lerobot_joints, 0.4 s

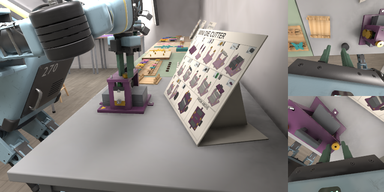R joints 127 29 -80 117 100 -99 -147, 414 -85 141, 0 0 -100, 83 -55 0, 34. L joints 136 56 -78 131 111 -102 -119, 371 227 187, 0 1 -100, -28 -96 -1, 34. Torso joints 333. Base. Camera 607 -793 311, -18 93 -33, 98 17 -4
{"right_j1.pos": 127.0, "right_j2.pos": 28.9, "right_j3.pos": -80.0, "right_j4.pos": 117.0, "right_j5.pos": 99.6, "right_j6.pos": -99.0, "right_j7.pos": -147.1, "right_grip.pos": 31, "left_j1.pos": 135.6, "left_j2.pos": 56.0, "left_j3.pos": -78.1, "left_j4.pos": 130.7, "left_j5.pos": 110.9, "left_j6.pos": -102.4, "left_j7.pos": -118.7, "left_grip.pos": 31, "t1.pos": 332.6, "forward.pos": 0.0, "left.pos": 0.0, "turn_left.pos": 0.0}

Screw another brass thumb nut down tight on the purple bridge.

{"right_j1.pos": 129.4, "right_j2.pos": 29.2, "right_j3.pos": -82.8, "right_j4.pos": 116.8, "right_j5.pos": 100.7, "right_j6.pos": -96.5, "right_j7.pos": -114.2, "right_grip.pos": 11, "left_j1.pos": 135.5, "left_j2.pos": 56.0, "left_j3.pos": -78.2, "left_j4.pos": 130.7, "left_j5.pos": 110.8, "left_j6.pos": -102.4, "left_j7.pos": -118.8, "left_grip.pos": 31, "t1.pos": 333.2, "forward.pos": 0.0, "left.pos": 0.0, "turn_left.pos": 0.0}
